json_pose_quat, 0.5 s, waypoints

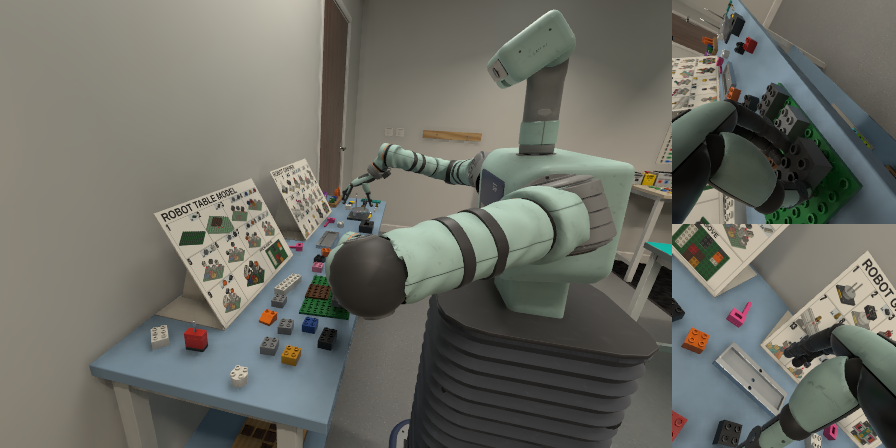R 440 -373 182, 0 0 -100, 100 0 0, 81, tips 13 -10 103, 18 89 104, 3 90 105. L 404 38 43, 24 2 -97, -9 100 -1, 26, tips 12 -20 104, 17 -58 105, 3 -58 105. Base. Camera 291 714 483, 19 -92 -33, -97 -22 5
{"right": {"position": [0.440, -0.373, 0.182], "rotation": [0.001, 0.707, 0.707, -0.001], "gripper": 0.081, "thumb": [0.013, -0.010, 0.103], "index": [0.018, 0.089, 0.104], "middle": [0.003, 0.090, 0.105]}, "left": {"position": [0.404, 0.038, 0.043], "rotation": [0.123, -0.044, 0.991, 0.002], "gripper": 0.026, "thumb": [0.012, -0.020, 0.104], "index": [0.017, -0.058, 0.105], "middle": [0.003, -0.058, 0.105]}, "base": [0.000, 0.000, 0.000]}

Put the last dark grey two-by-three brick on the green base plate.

{"right": {"rotation": [0.002, 0.707, 0.707, -0.001], "middle": [0.003, 0.089, 0.105]}, "left": {"position": [0.403, 0.038, 0.030], "rotation": [0.123, -0.045, 0.991, 0.001], "gripper": 0.011, "thumb": [0.015, -0.049, 0.094], "index": [0.017, -0.039, 0.099], "middle": [0.004, -0.048, 0.101]}}
